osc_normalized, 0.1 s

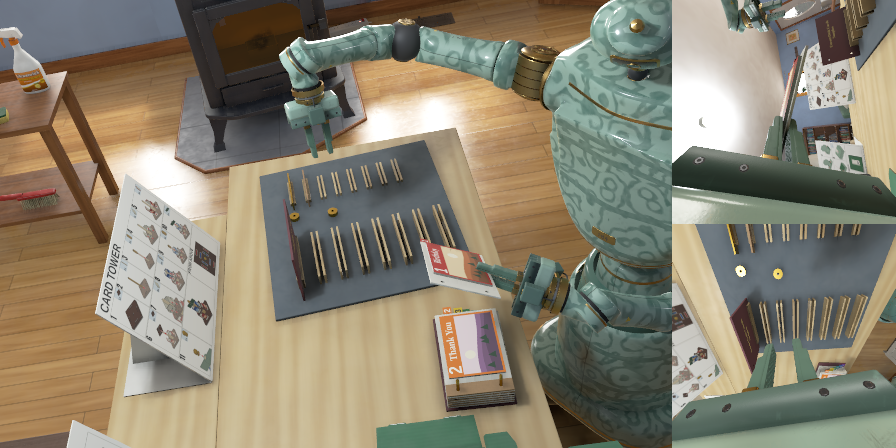R 519 -488 256, 11 20 -97, -93 36 -3, 24. L 521 -9 211, 51 -82 26, 54 7 -84, 6. Base. Camera 1203 674 1257, -37 -64 -67, -77 62 -16

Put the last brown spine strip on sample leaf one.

[0.012, -0.145, -0.086, -0.061, 0.038, -0.058, 0.56, -0.001, 0.020, -0.080, -0.003, 0.162, 0.017, 1.00, 0.000, 0.000, 0.000]
